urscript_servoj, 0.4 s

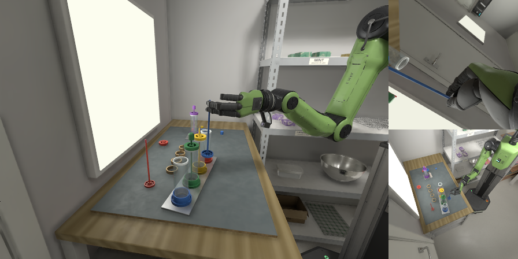R joints 10 3 109 -28 -87, 637 -218 316, 79 -61 2, 61 79 2, 1, tips 15 38 125, 25 53 126, 6 55 125, -10 42 59. Torso joints 819. Base. Camera 846 232 412, -31 -89 -32, -94 33 0
servoj([0.1703, 0.0469, 1.9111, -0.4822, -1.5254])
rq_move(251)
set_thumb([0.015, 0.038, 0.125])
set_index([0.025, 0.053, 0.126])
set_middle([0.006, 0.055, 0.125])
set_ring([-0.010, 0.042, 0.059])
set_torso([0.819])
set_base([0.000, 0.000, 0.0000])

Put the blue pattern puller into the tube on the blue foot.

servoj([0.4305, 0.0321, 1.7024, -0.5584, -1.5380])
rq_move(255)
set_thumb([0.016, 0.047, 0.123])
set_index([0.023, 0.048, 0.125])
set_middle([0.006, 0.053, 0.124])
set_base([0.000, 0.000, -0.0001])
